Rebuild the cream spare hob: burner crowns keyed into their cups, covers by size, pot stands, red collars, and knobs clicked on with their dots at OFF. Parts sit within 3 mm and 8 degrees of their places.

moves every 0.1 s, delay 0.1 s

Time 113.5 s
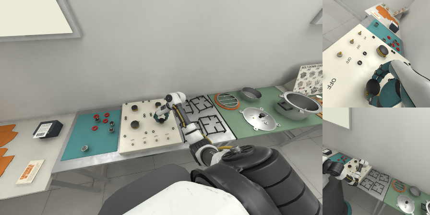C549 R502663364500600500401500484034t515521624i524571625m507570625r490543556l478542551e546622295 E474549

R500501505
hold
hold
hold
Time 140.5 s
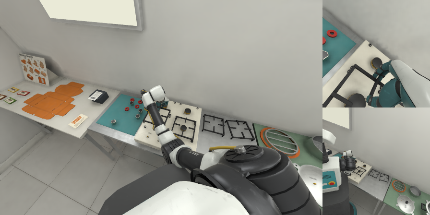C549 R499651379495598482532518593042t516517625i524575625m506575625r490542556l478542551e516621291 E474549

R499501498
R500506498499500501500
R500512498499500502500t501531491m500486496
R501513499
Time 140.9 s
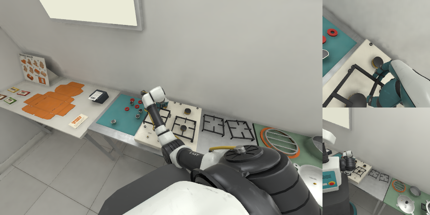C549 R499654379493598482532519593042t515517625i524575625m506575625r490542556l478542551e517622290 E474549

R500515499500500502500
R500514499
R500511499
R500506499
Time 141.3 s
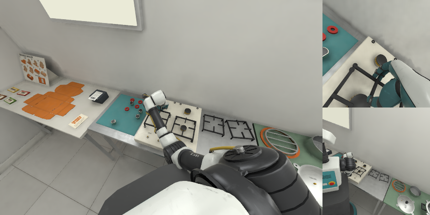C549 R499660379492598483531519593042t514517625i524575625m506575625r490542556l478542551e518623288 E474549

R499503499
R499501499
R499500499
R500500499
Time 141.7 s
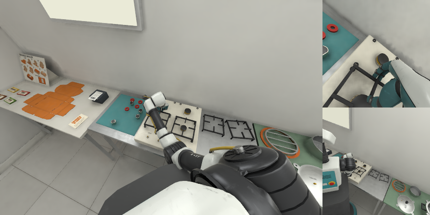C549 R499662379492598483531519593042t514517625i524575625m506575625r490542556l478542551e518623288 E474549

R500501498
R500501498
hold
R499500499
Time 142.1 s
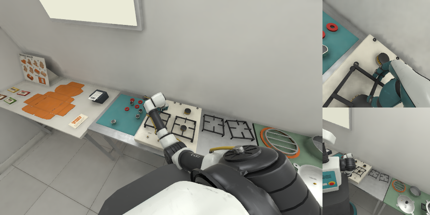C549 R499663379492598483531519593042t515517625i524575625m506575625r490542556l478542551e518623288 E474549

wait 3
R500499498t501516497i499492498m500493498
Rt500501500i500500501m500499500
Rt500498500i500502500m500502500
Rt500496500i500504500m500504500
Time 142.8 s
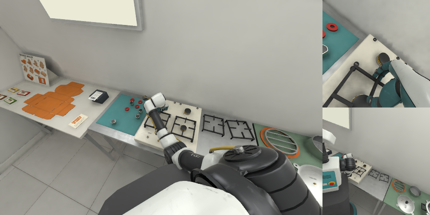C549 R499664379492598483531519593046t515515625i524576626m507576625r490542556l478542551e518623288 E474549

Rt500490499i500510499m500510500r500499502l500499501
R499497499i500511499m500511499r500497503l501497503
R499494499t500495500i500506500m500506500r500498506l501498505
R500491499i500501500m500501500r500499504l500499504
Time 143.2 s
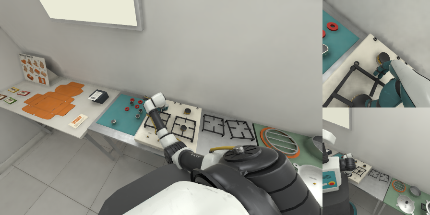C549 R499663379492598482531520593065t515507624i524587625m507587625r490540561l479539554e518623289 E474549

R504486499t500502500r500500503l500500502
R510482499r500500502l500500503
R522479499i500499500r500500502
R534482498r500500502l500500503
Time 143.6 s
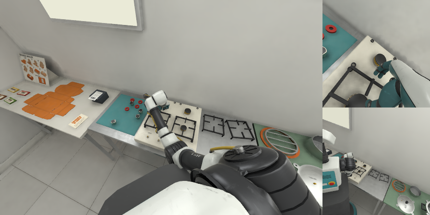C549 R505657379492598482531519593062t515508624i524585625m507586625r490540563l478539558e521623289 E474549

R550487498501499499500r500500502
R562492498r500500502
R572496498l501500501
R573498498
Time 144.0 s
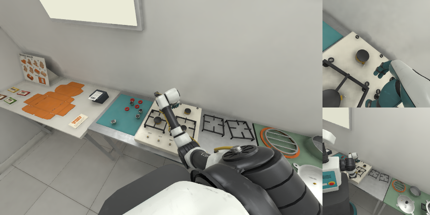C549 R525655379493598483531518593061t515509624i524585625m507586625r490540565l478539559e541625290 E474549

R571500498500500499500
R568501498
R568504498
R570507498
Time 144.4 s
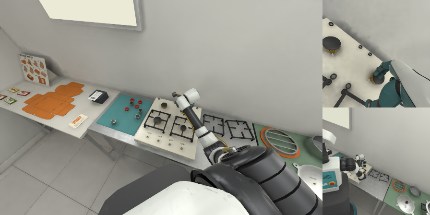C549 R555656378494598483531518593061t515509624i524585625m507586625r490540566l479539559e571620288 E474549

R572511498501500499500
R572513498
R571515498
R571517499
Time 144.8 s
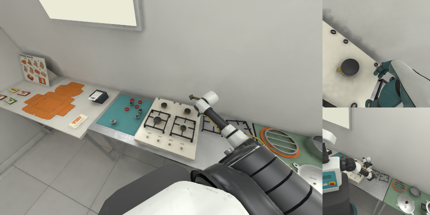C549 R583662378494598484531517594061t515509624i524585625m507586625r490540566l479539559e595604284 E474549

R566519499
R561519499501499499500
R547516499
R533512499
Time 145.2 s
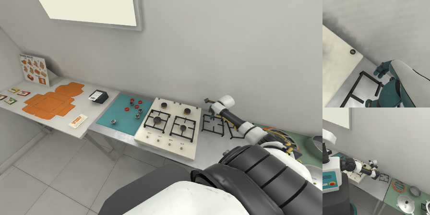C549 R604669378495599484530517594061t515509624i524585625m507586625r490540566l479539559e602596284 E474549

R517508499
R508505499
hold
hold
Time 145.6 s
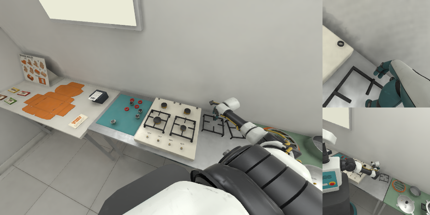C549 R608672378495599484530516594061t515509624i524585625m507586625r490540566l479539559e601597284 E474549

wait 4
R498498500
hold
hold
hold
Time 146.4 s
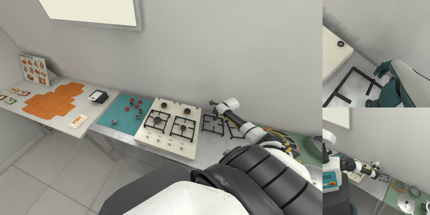C549 R608671378495599484530516594061t515509624i524585625m507586625r490540566l479539559e601597284 E474549

R500502499
R500506499
R500509499500501499500
R499510500
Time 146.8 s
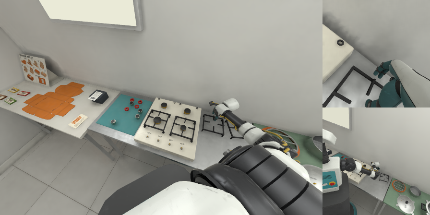C549 R608674378496599484531516594061t515509624i524585625m507586625r490540566l479539559e599599285 E474549

R499509500
R499509499
R499506499
R499504499
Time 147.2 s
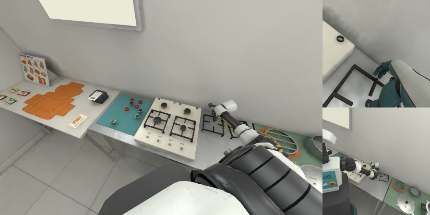C549 R608678378496599484531516594061t515509624i524585625m507586625r490540566l479539559e596602285 E474549

hold
hold
hold
Rt500506500i500494500m500495500
R499497499
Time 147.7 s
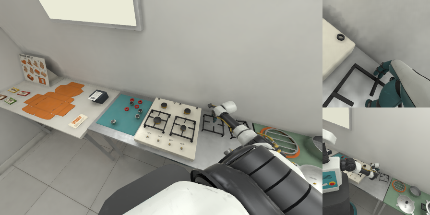C549 R608679378496599484531516594060t515509624i524584625m507585625r490540566l479539559e595603285 E474549

Rm500495500
Rt500504500i500495500m500495500
Rt500504500i500495500m500495500
Rt500504500i500495500m500495500
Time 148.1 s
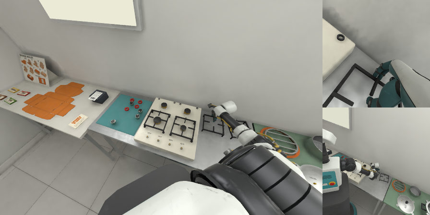C549 R608678378496599484531516594047t515516624i524578625m507578625r490540566l479539559e596603285 E474549

Rt500504500i500501500m499500500
Rt501505500i499497500m500497499
Rt501517498i499492499m500492498r500501498l500500498
Rt502527494i499485497m500486496r500500497
R499497500t502529493i499484497m499485496l501500497
R499496500t502530492i498483497m499484496r500500497
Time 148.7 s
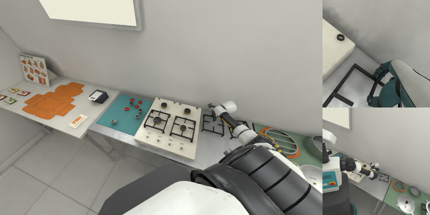C549 R608678378496599484531516594042t515518624i524576625m506576625r490540563l479539557e596603285 E474549

R499494499r500500497l501500498
R499492499l500500498
R498489500t503531491r500500497l500500498
R496485500
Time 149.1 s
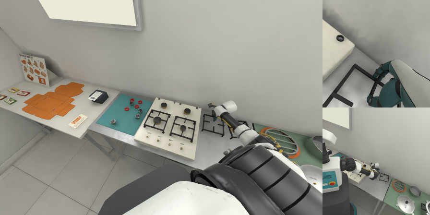C549 R608676378496599485531516594042t515518625i523575625m506575625r490540560l479539554e597601285 E474549

R495478501r500501497l500501498
R494473502
R491467503
R488464504t502531491r499501498l500501498
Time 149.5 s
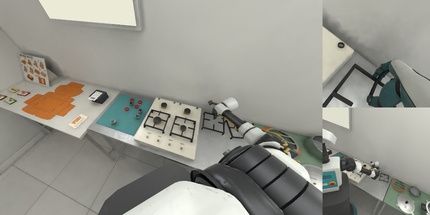C549 R606669379496599485531515594042t515518625i523576626m506575625r491541558l479540553e601596284 E474549

R484462505
R480462508
R474464511499501501500r500502499l500501499
R468467514
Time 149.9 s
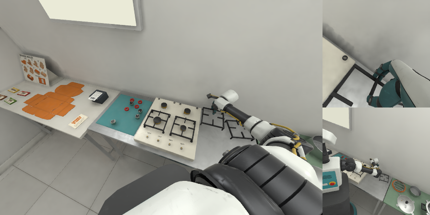C549 R599655383496599485531515594042t515518625i523576626m506575625r490542556l478541551e604589287 E474549

R463474516
R459479518
R454486521
R450490523498500501500
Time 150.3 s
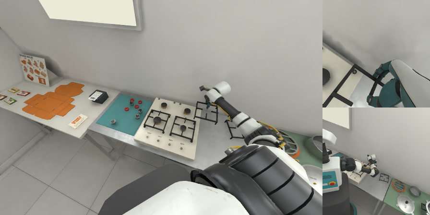C549 R584648390495599485532516594042t515518625i523576626m506575625r490543556l478542551e592600293 E474549

R451495522
R454498520
R460501517499501500500t501531491
R466502514
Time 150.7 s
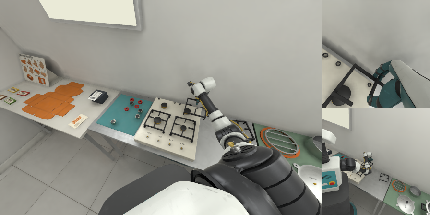C549 R567648398494598484532517593042t515518625i523576626m506575625r490543556l478542551e571609303 E474549

R475503510
R483502506
R491501503
hold
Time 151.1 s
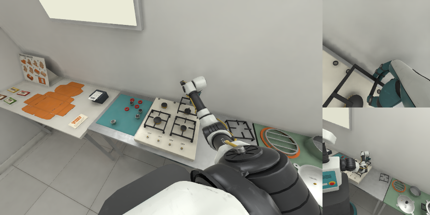C549 R559651401494598483533518593042t514518625i523576626m506576625r490543556l478542551e561611306 E474549

hold
hold
hold
hold
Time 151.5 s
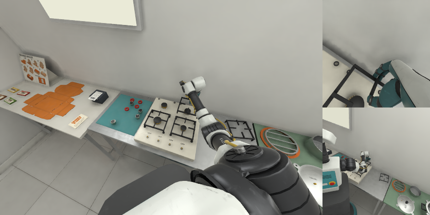C549 R559651401494598484533517593042t514518625i523576626m506576625r490543556l478542551e561611306 E474549

hold
R500496498
hold
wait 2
R499500498498500501500
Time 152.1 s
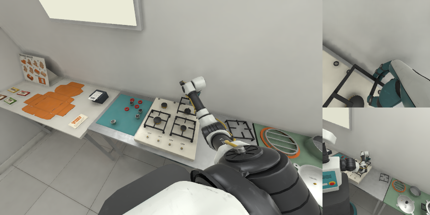C549 R559651401494598484533517593042t514518625i523576626m506576625r490543556l478542551e561611306 E474549

R499505498
R498510498498500501500
R499513498
R499514498499500501500
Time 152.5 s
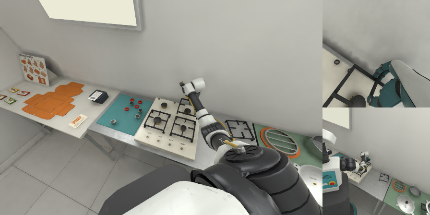C549 R559656401493598482532519593042t514518625i523576626m506576625r490543556l478542551e560611306 E474549

R499514498
R499511499499500501500
R499507499
R500502499
